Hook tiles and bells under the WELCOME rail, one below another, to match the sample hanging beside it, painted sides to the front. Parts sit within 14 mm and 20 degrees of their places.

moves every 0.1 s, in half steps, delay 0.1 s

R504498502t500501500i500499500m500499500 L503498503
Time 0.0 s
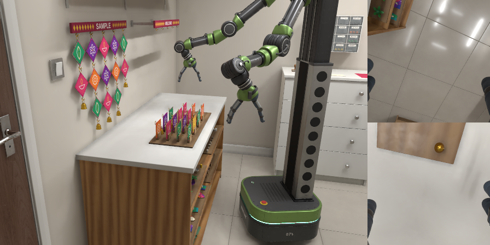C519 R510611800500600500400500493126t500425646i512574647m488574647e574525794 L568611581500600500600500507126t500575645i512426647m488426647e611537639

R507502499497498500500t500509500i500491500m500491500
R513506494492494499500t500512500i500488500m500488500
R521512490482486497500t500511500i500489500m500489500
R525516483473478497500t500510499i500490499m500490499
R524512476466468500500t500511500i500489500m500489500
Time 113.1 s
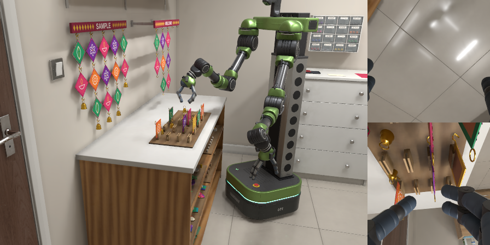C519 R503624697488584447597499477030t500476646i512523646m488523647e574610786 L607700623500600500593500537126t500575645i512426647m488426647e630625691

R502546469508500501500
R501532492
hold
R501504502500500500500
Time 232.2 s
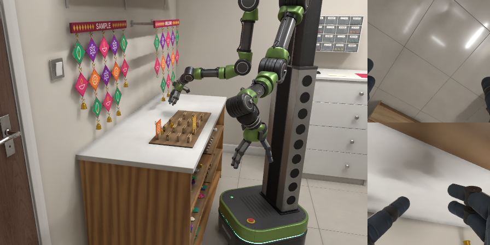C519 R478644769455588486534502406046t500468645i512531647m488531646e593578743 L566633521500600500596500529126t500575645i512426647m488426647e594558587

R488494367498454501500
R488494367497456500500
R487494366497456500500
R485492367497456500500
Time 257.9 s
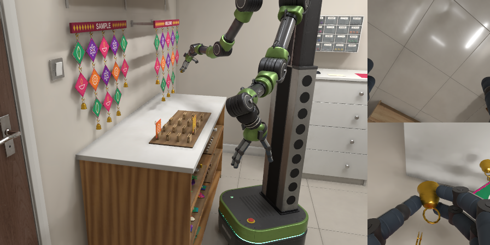C519 R495609899453586521498523403014t500483645i512517646m488512646e563556796 L566633522500600500596500529126t500575645i512426647m488426647e594558587

hold
hold
Rt500506498m500497499
hold
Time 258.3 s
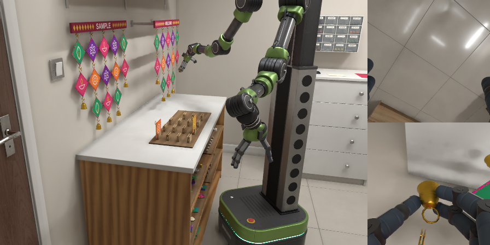C519 R494609899453586522497523403015t500482646i512517646m488512646e563555796 L566633522500600500596500529126t500575645i512426647m488426647e594558587

hold
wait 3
R494490502
R484482506
R475474508
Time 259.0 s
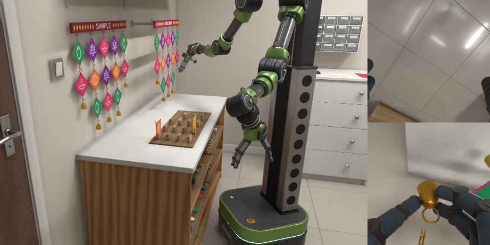C519 R493608900453586522497523403015t500482646i512517646m488512646e562554797 L566633522500600500596500529126t500575645i512426647m488426647e594558587

R474476509499500498500
R472482508
R475490508
R480502507
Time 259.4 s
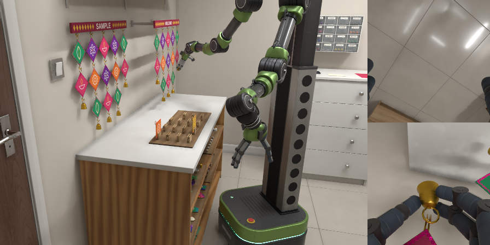C519 R488605901454586521497522403015t500482646i512517646m488512646e559550800 L566633522500600500596500529126t500575645i512426647m488426647e594558587

R485508505
R489512502
R493512501
hold
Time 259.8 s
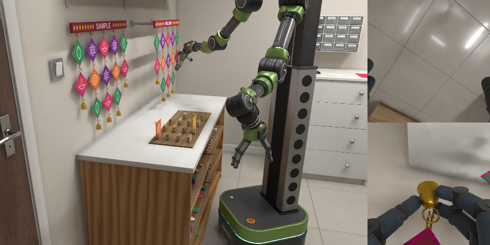C519 R485607902454586521497522403015t500482646i512517646m488512646e556547801 L566633522500600500596500529126t500575645i512426647m488426647e594558587

hold
R502498499
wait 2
Rt500503499i500497499m500498499
R503500497t500501500i500499500m500499500
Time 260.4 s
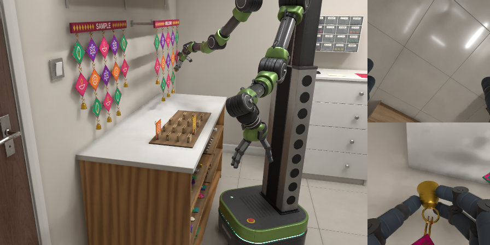C519 R485607902454586521497522403015t500482646i512517646m488512646e556547802 L566633522500600500596500529126t500575645i512426647m488426647e594558587

Rt500498500i500501500m500502500
R503500500t500497500i500503500m500503500
Rt500496500i500504500m500504500
R506498500t500492500i500509500m500512500
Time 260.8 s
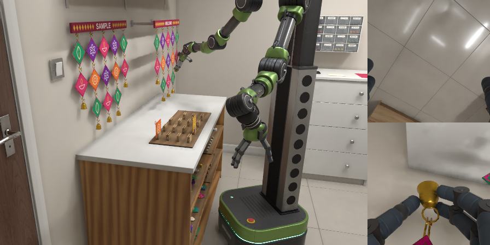C519 R485608902454586521497522403020t500480646i512519646m488514646e556547802 L566633522500600500596500529126t500575645i512426647m488426647e594558587

R514498498t500485500i500516501m500519501
R530498498t500486499i500515500m500519500
R553496497t500490500
R573496492i500504500
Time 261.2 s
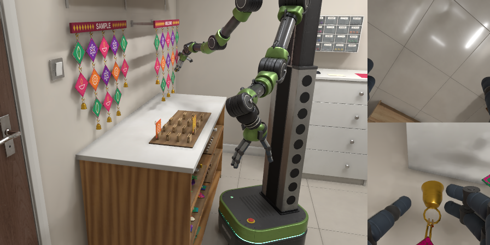C519 R487608902454586521497522403050t500466646i512533646m488532647e559550800 L566633522500600500596500529126t500575645i512426647m488426647e594558587

R593494485t500498500m500503500
R605492478
R613486466
R611480457
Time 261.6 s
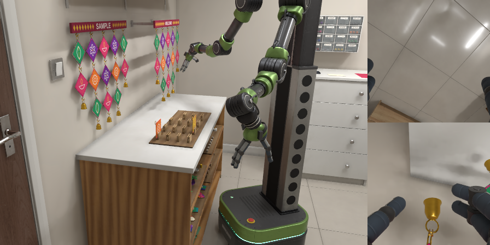C519 R502607900454586521497522403056t500463646i512536646m488536647e569560793 L566633522500600500596500529126t500575645i512426647m488426647e594558587

R601478452
R588478455500500500500
R569482467
R551486477
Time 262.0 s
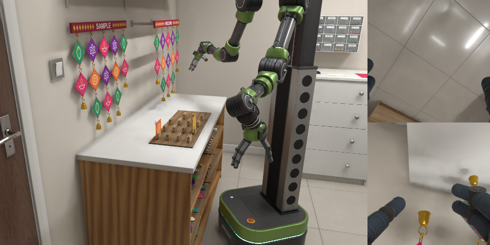C519 R518604892454586522497523403056t500462645i512536646m488536647e577568783 L566633522500600500596500529126t500575645i512426647m488426647e594558587

R531492487
hold
hold
hold
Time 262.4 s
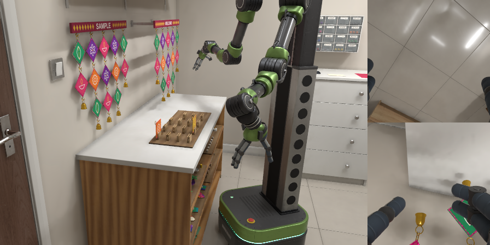C519 R523602890454586522497523403056t500462645i512536646m488536647e579569781 L566633522500600500596500529126t500575645i512426647m488426647e594558587

hold
hold
hold
hold
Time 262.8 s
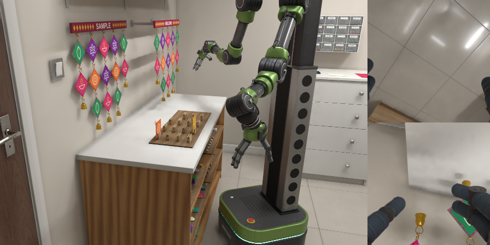C519 R523602890454586522497523403056t500462645i512536646m488536647e579569781 L566633522500600500596500529126t500575645i512426647m488426647e594558587

hold
hold
hold
hold
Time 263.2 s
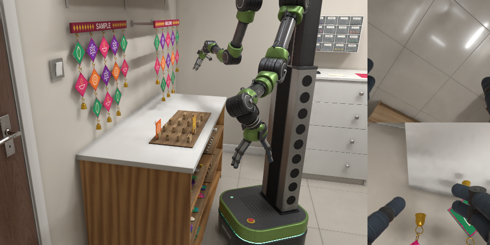C519 R523602890454586522497523403056t500462645i512536646m488536647e579569781 L566633522500600500596500529126t500575645i512426647m488426647e594558587

done
